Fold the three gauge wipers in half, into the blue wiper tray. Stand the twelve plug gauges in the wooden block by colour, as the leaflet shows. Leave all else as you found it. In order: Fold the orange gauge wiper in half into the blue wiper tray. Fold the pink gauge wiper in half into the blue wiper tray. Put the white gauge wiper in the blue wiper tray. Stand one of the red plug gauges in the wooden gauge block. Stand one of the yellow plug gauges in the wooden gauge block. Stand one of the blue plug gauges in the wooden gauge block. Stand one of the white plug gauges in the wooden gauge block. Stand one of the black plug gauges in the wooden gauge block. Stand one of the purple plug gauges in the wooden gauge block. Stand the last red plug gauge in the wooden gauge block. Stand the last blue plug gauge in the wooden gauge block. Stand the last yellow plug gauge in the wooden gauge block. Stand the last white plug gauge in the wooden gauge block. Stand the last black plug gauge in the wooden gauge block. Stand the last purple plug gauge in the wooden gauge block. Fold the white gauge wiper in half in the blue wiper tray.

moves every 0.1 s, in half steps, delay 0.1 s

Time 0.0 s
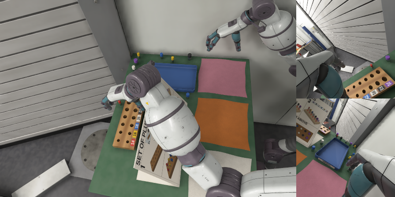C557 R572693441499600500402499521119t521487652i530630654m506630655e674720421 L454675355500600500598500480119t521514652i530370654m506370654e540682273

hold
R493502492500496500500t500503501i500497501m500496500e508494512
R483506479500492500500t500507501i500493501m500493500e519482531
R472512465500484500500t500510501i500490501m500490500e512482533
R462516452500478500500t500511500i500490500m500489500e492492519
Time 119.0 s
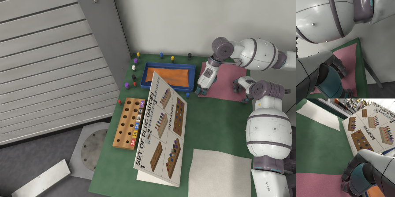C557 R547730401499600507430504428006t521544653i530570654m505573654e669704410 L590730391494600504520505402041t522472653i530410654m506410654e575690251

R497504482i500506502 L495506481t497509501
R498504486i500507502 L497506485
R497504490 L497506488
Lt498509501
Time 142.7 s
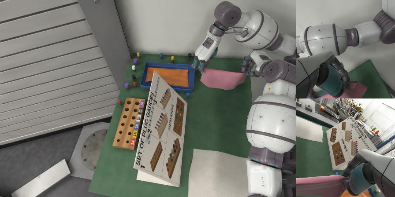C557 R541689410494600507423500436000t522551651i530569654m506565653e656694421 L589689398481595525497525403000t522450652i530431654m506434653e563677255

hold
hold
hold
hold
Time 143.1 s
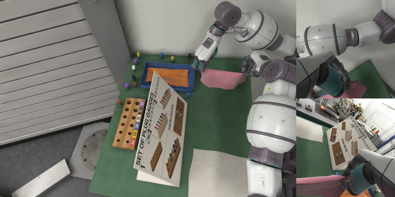C557 R541689410494600507423500436000t522551651i530569654m506565653e656694421 L589689398481595525497525403000t522450652i530431654m506434653e563677255

hold
R486498504 L486498502503500500500
R471496508500502500500 L471498505506500499500
R452496513502504501500 L451498510508500499500
R441498517504504501500 L439498513510502500500e487486477
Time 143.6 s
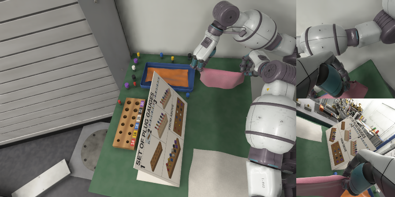C557 R539688411494600507423500436000t522551651i530569654m506565653e653693422 L587689399481594527497527404000t522450652i530431654m506434653e562677254

R431494522504504501500 L431496516513502500500e485482478
R429494525504504501500 L425496520513500500500
R428496530506504499500 L425500520513500500500i500511496
R428498532507502501500 L426498523513502500500
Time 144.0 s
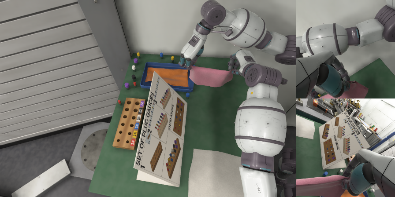C557 R523688416495599510421502439000t522551651i530569654m506565653e639686422 L571688403481592535496535406000t522450652i530431654m506434653e559673249

R429498535509502502500 L427498524513502500500
R431500535507502501500e445468495 L428500527513500500500i499511496
R433500536507502501500 L429502528511500499500
R432500538509500502500 L431500529510500500500m500503499
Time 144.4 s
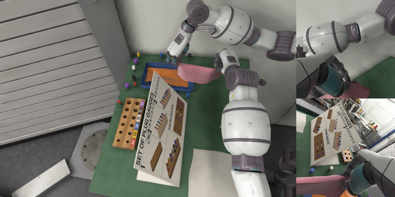C557 R509688423496599514420506440000t522551651i530569654m506565653e627679422 L556688408482588543495543410000t522450652i530432654m506434653e557670249

R434502542510500500500 L433502536510500500500
R438504545510500500500 L438508543508500499500
R441508548510500500500 L443508552508500499500e486478540
R446510552510498500500 L447508557507498501500e487478548
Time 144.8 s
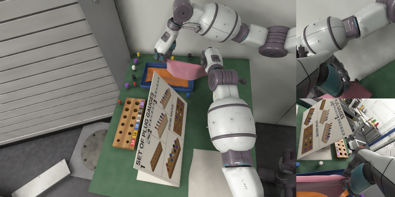C557 R497688431497598520420509440000t522551651i530569654m506565653e619672422 L544688415482586548495548412000t522450652i530432654m506435653e555667253

R452510551511498499500 L454512561506498499500e489480555
R454512551511498499500 L457514563506500499500e494482559
R457512550511498499500 L460514566506500499500e495478565
R459512552511498499500 L463514565e496474566
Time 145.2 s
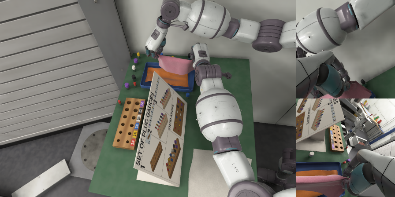C557 R486690442498596526421515440000t522551651i530569654m506565653e610662422 L533690428483584551496551414000t522450652i530432654m506435653e552662264

R467514548510498500500 L469514562503500500500
R472512542510498500500 L475512554503500500500
R479510532507498501500 L482508542
R485506522506498499500 L489506530
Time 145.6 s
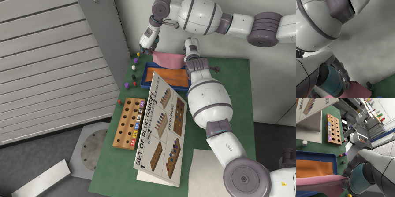C557 R478693453499594533422520440000t522551651i530569654m506565653e601650420 L526693441484583553496554416000t522450652i530432654m506435652e551654280

R494504511 L494504513
R498500503 L499502504
hold
hold
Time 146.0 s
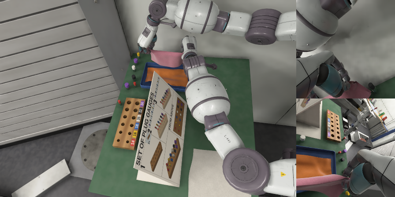C557 R477694455499594535423522440000t522551651i530569654m506565653e599649420 L524694444484583554496554416000t522450652i530432654m506435652e551653282

hold
hold
hold
hold
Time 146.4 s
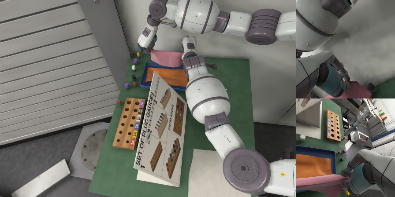C557 R477694455499594535423522440000t522551651i530569654m506565653e599649420 L525694444483583554496554416000t522450652i530432654m506435652e551654282

hold
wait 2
R499504494 L499504494501500498500
R496506489 L497506490
R495510483 L497512485
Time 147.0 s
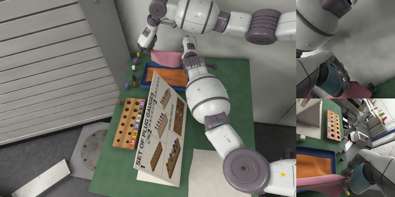C557 R477694455499594535423522440000t522551651i530569654m506565653e600649420 L525694444484583554496554416000t522450652i530432654m506435652e551654282

R493512479 L497512482
R495516478 L497516478
R496518476 L497518478
R495518478 L496520476
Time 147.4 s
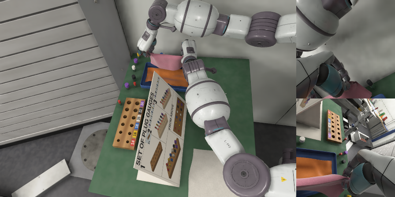C557 R476697451499594535423522440000t522551651i530569654m506565653e599651418 L524697440484583554497554416000t522450652i530432654m506435653e550655278

R494522475500498500500 L495520478
R495522478 L496522479
R496522479500496500500 L496522479499500502500
R497524482 L496524479
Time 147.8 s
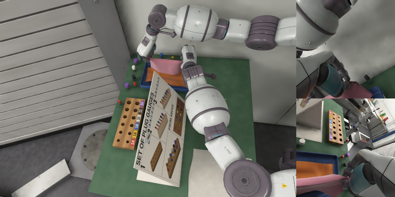C557 R475701446499594535423522440000t522551651i530569654m506565653e599653416 L523701436484583554497554416000t522450652i530432654m506435653e550656274

R496524479500496500500 L495522481497500500500
R495522481498496499500 L495524481
R493522479498496499500 L495522481497500500500
R495524481500496500500 L496524479497500500500
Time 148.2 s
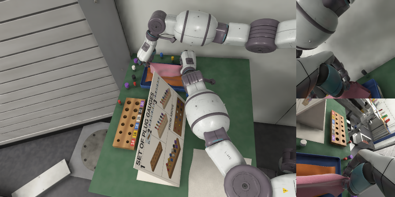C557 R474706441499594534425522437000t522551651i530569654m506565653e598655413 L522706431483583553496553415000t522450652i530432654m506435652e550657270

R496524479500496500500 L496524479496500499500
R498522480500496500500 L495524481494500501500
R496522479498496499500 L497522482e497498490
R495526481500496497500 L497524482494500501500e497498490
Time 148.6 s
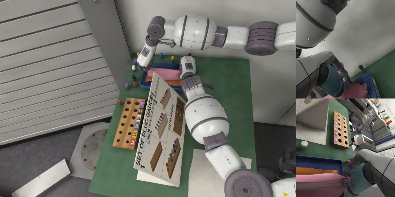C557 R473710437498594534427522435000t522551651i530569654m506565653e598656411 L521711427483585551496551414000t522450652i530432654m506435652e550658268

R495524481500494497500 L495522481493500502500e497500490
R495522478501494498500 L495522481493500502500e500500490
R496522479500494500500 L496522479492500501500e500502490
R497520482498494499500 L497518482492500501500e499500492
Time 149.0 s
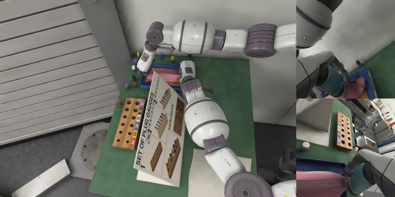C557 R472715433498594534430523433000t522551651i530569654m506565653e596657409 L520716423482586547496547412000t522450652i530432654m506435652e550658266

R500518484500494497500 L497516485492500501500e499500494
R497512488500494497500 L497512490493500502500e500498497
R497508490 L498508493493500502500
R498506496500498500500
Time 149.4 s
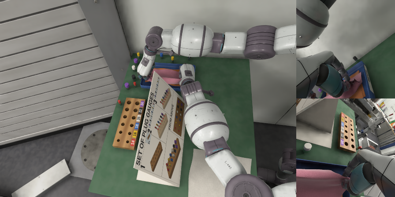C557 R471719430498594534433524430000t522551651i530569654m506565653e595656406 L519719420481589542495542409000t522450652i530432654m506435652e550658265

hold
R500498500 L500500500
R500498500
hold
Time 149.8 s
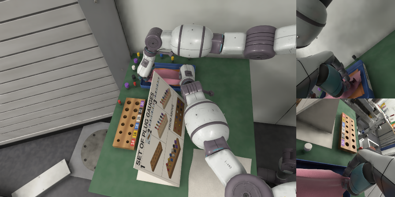C557 R471720429498594534434524429000t522551651i530569654m506565653e595656406 L519720419481589541495540409000t522450652i530432654m506435652e550657265

hold
R498500496 L500502497
R498502493 L498502493
R497504490 L499504489503500500500
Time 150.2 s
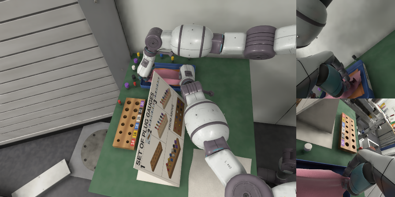C557 R471720429498594534434524429000t522551651i530569654m506565653e594656406 L519720419481589541495540409000t522450652i530432654m506435652e550657264

R497504490 L499504489
R499504489 L499504489
R499504489 L496502489
R499504489501500498500 L497504488
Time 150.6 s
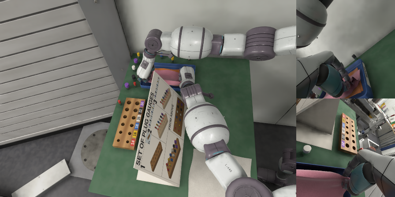C557 R471720427498594534434524429000t522551651i530569654m506565653e594657405 L519721417481589542495542409000t522450652i530432654m506435652e550658262

R496504489 L497506488
R496504489 L499504489501500498500
R497504490 L497504490
R499504492502500501500 L498504493
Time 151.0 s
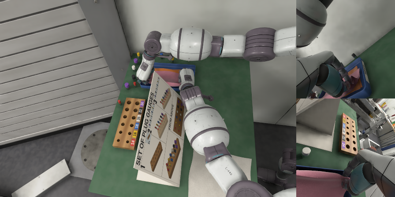C557 R470721425498594534434525429000t522551651i530569654m506565653e594657403 L518721414481589542495542409000t522450652i530432654m506435652e549658260

hold
hold
hold
hold
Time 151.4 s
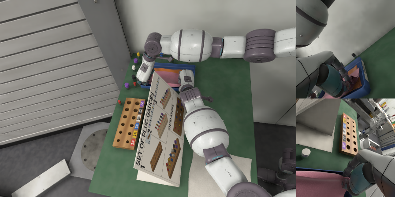C557 R470722424498594535434525429000t522551651i530569654m506565653e594658403 L518722413481589542495542409000t522450652i530432654m506435652e549658259

hold
R500500500t501506498i500495498m500503500 L502500501t501493497i499505497m500497500
R500500503t500492501i500507500m500513502 L502498504t500507501i500493500m500487502
R502498507t500481502i500516501m500520502 L502498507t500518502i500484501m500484502
R502498507500500497500t500478502i500517500m500517501 L501498508t500521502i500483501m500483501
R502500507t499485501i500511500 L502498507
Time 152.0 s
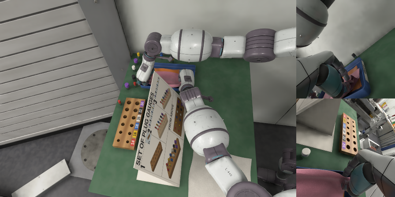C557 R470722424498594535434525429011t522544652i530575654m506577654e594658403 L518722414481589542495542409011t522456652i530425654m506424654e549658260

Ri500504500 L501498506t500506500i500496500
R500500503 Lt500502500
L502500501500500503500
hold
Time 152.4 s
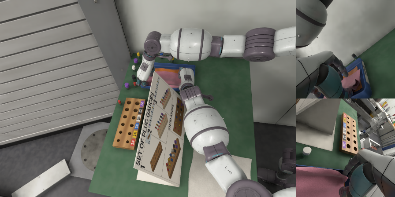C557 R470721425499594535434526429036t521529653i530587655m506586654e593656404 L518721415481589542495542409035t522470653i530414654m506414654e550658261

hold
hold
Lt499501500
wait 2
R502492501 L499492502
R500484503 L499484502
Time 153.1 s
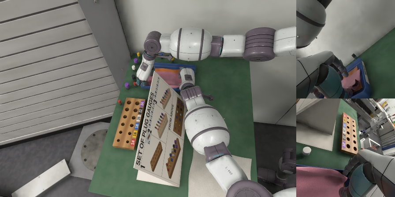C557 R470721425499594535434526429036t521529653i530587655m506586654e593656404 L519721415480588542495542409035t521470653i530414655m506414654e550658261

R500474503 L500472503
R500468503 L500466503498502499500
R502462504502500501500 L501462506
R501458506 L501460506
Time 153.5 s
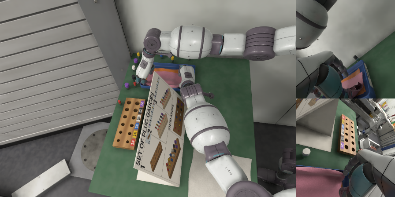C557 R470717426499594535434525429036t521529653i530586655m506586654e594656405 L519717416481589542495542409036t521471653i530414655m506414654e549657261

R502464504 L503466505
R502468504 L499466504501500498500
R500474503 L498472503
R499482502 L499482502
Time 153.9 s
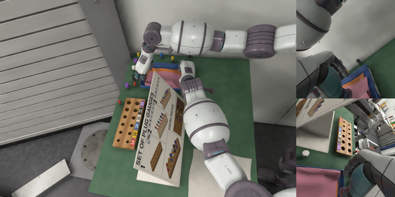C557 R471709427498593536434525430036t521529653i530586655m506586654e595656407 L519709417481589542494542409036t521471653i530414655m506414654e547654260

hold
L500498500
R500500500
hold
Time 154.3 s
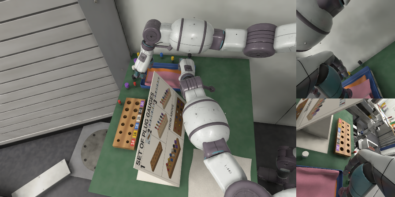C557 R471707427498593536434526429036t521529653i530586655m506586654e595655407 L519706417482589542495542409036t521471653i530414655m506414654e547653260

hold
hold
B498499501
B491495504
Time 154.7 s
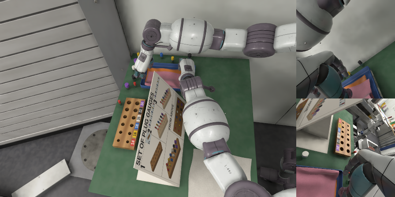C557 R471706427498593536434526429036t521529653i530586655m506586654e595655407 L519706417482589542495542409036t521471653i530414655m506414654e547653260

B482489507
B472483511
B462477515
R509494502 L509494502 B454472518
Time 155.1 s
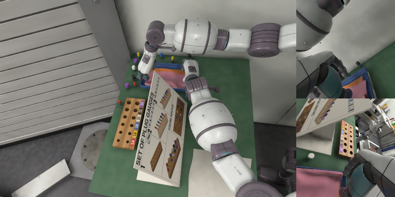C557 R478707424498593536436526428036t521529653i530586655m506586654e603654408 L527707415481589542497542409036t521471653i530414655m506414654e560653259

B448469521
B445467523
B442465524
B441463524
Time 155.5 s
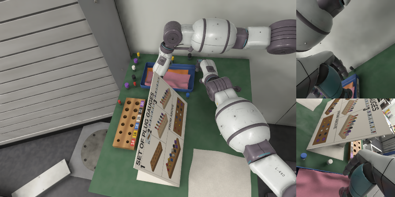C557 R497706417495593535441526424036t521529653i530586655m506586654e622655409 L546706412478589541503542409036t521471653i530414655m506414654e589653258

B441464524
B444465523
B448468521
B454472519
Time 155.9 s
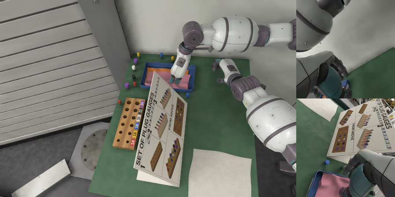C557 R515706413493593535445526420036t521529653i530586655m506586654e638655412 L564706410475589539508542410036t521471653i530414655m506414654e612653259

B461477516
B469482512
B478487509
B488493505
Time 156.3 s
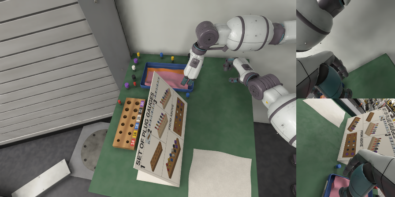C557 R529706410491593535449525418036t521529653i530586655m506586654e654655415 L578706410473589538512542410036t521471653i530414655m506414654e636653261

hold
hold
hold
hold
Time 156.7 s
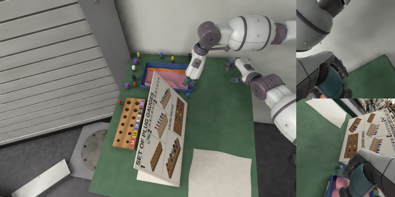C557 R529707409491593534449526418036t521529653i530586655m506586654e654655415 L577707409474589538513542410036t521471653i530414655m506414654e637653261

hold
hold
hold
hold
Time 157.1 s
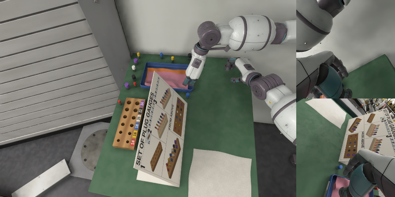C557 R529706410491593534449525418036t521529653i530586655m506586654e654655415 L578706409473589538513542410036t521471653i530414655m506414654e637653261

hold
hold
R506500487497502500500t500502500i500498500m500499500 L505500484497498498500t500499500i500501500m500501500
R512500472494504501500t500506500i500495500m500495500 L509500466495494496500t500495500i500505500m500504500
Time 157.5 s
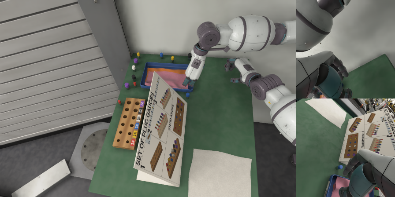C557 R529706409491593534449525418036t521529653i530586655m506586654e654655415 L578706409474589538513542410036t521471653i530414655m506414654e637653261

R516502454493504499500t500509500i500492500m500492500 L511500445492492494500t500492500i500508500m500508500
R516500441490506500500t500511500i500490500m500490500 L514500432491490493500t500489500i500510500m500510500
R515502430490506500500t500501500i500498500m500501500 L512500418489488491500t500493500i500504500m500506500
R516506426490506500500t501505499i500496499m500499500 L514506412487488490500t501496499i500503499m500501500
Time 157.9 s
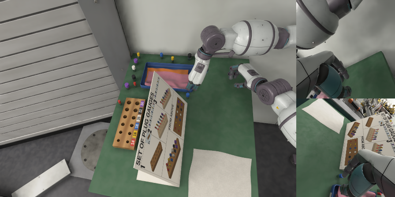C557 R532706399492595529446520418017t521539653i530577655m506577654e657660414 L580706397475592531521536409018t521461653i530423655m506423654e639654253

R514506422487506500500t501500500i500498500m500499500 L508504409487490490500t500501500i500501500m499500500
R510504421487508500500t500503500i500495500m500495500 L503502410487490490500t500498500i500504500m500504500
R505506420490506500500t500503500m500495500 L500506410489490488500e511478438
R501508422490506500500t499500500i500499500m501500500 L500508410490490490500t500496500i500503500e513478439
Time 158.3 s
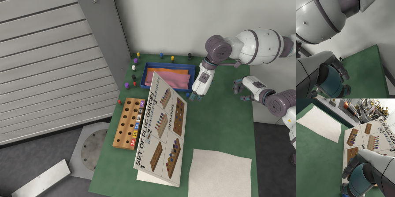C557 R535708382494597521442514420014t522541653i530574655m506576654e659666408 L582708378480596521530527408013t521459653i530426655m506426654e643654239

R498508419490506500500t501507498i500495498m500498499 L495506409489490491500t500496499i500503499m500501500e515478440
R495510419490506500500t500500501i500499500m500499500 L493508410489490491500t501489497i500507498m500503499e516478444
R492510417492504501500t500499500m499500500 L490510410491490493500t500500501i500500501m500500501e518478445
R489510417492504501500t500505498i500497499m500498499 L488510409491490493500t500498500i500501500m500501500
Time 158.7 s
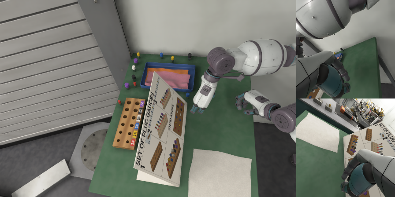C557 R534710365495599515439509421008t522544653i530571654m506574654e659669400 L582709358484598513538518409001t522452651i530431653m506429654e646649226

R489512414492504501500t500501500i500501500m500499500 L488514409491492493500t499505502i500496501m500499501
R489514414492506501500t500503500i500499500 L487514410491492493500i500498500
R488514416492506501500t501507499i500496499m500498500 L487514410491492493500
R489516414492504501500t502515495i500490496m500496498e490492461 L486514412491492493500
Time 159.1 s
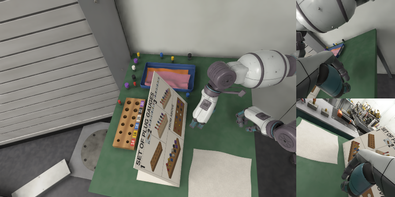C557 R532712347495599509436504423005t522546652i530571654m506573654e657668390 L579712339488599506545511411007t521455653i530428654m506428655e651646215

R489516414493504502500t499497501i500503501m500500501e486484476 L484516411492492494500e519478457
R488520419493504502500t499492502e482476483 L484520411492492494500e520478459
R487522420493504502500e481470479 L485524414495494493500
R489530424494502501500e479468475 L485530419495496493500
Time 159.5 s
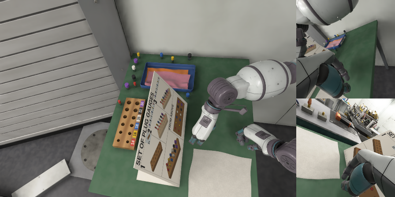C557 R530716330495600505434500425005t521546653i530572654m506572655e654664383 L577716320492600500550504413007t521456653i530428654m506428655e655642206

R491544441e480470477 L488544432
R491550460497500500500e483472479 L490550451498498499500
R493544479e488478486 L492546471
R496532492e493484492 L497532488
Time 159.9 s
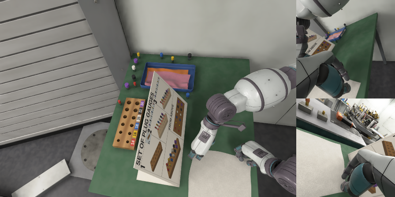C557 R528725318496600503433499426008t521544653i530572655m506572655e650657378 L574725307495600499551501414007t521456653i530428654m506428655e659642201

R499520502499500502500e498494499 L500518497
Re502498501
hold
hold
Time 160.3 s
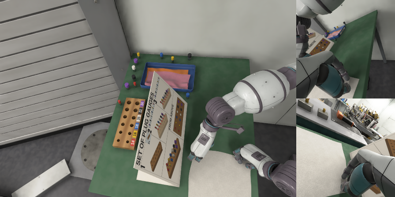C557 R527728318495600502433498426008t521544653i530572655m506572655e649655377 L574728307495600499552502414007t521456653i530428654m506428655e660643202

hold
R500502500 L500502500
R500502500 L500502500
R500504500 L500504500
